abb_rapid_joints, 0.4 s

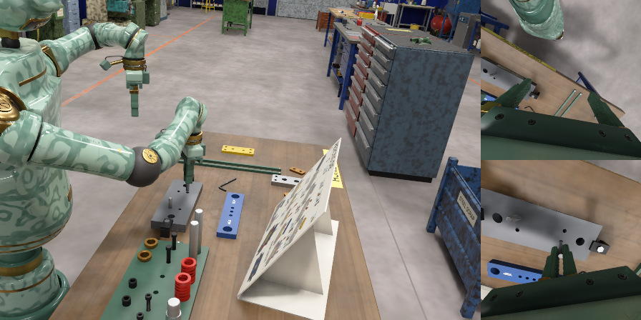R joints 69 -10 -65 65 99 -129 100, 473 85 74, -1 0 -100, -19 98 0, 9. L joints 116 69 -93 136 146 -118 107, 320 269 239, 0 0 -100, 0 100 0, 110. Torso joints 363. Base. Camera 327 -1038 663, 24 88 -42, 97 -22 9
T_ROB_R: MoveAbsJ [68.9,-9.8,-65.2,65.3,99.5,-129.0,100.4], vmax, fine, tool0;
T_ROB_R: g_MoveTo 8.5;
T_ROB_L: MoveAbsJ [116.2,69.3,-93.0,136.5,146.2,-117.8,107.5], vmax, fine, tool0;
T_ROB_L: g_MoveTo 110.0;
Set_torso [363.3];
Set_base [0.0,0.0,0.0];

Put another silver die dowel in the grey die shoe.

T_ROB_R: MoveAbsJ [68.0,-10.0,-65.3,64.2,97.3,-127.3,98.5], vmax, fine, tool0;
T_ROB_R: g_MoveTo 0.0;
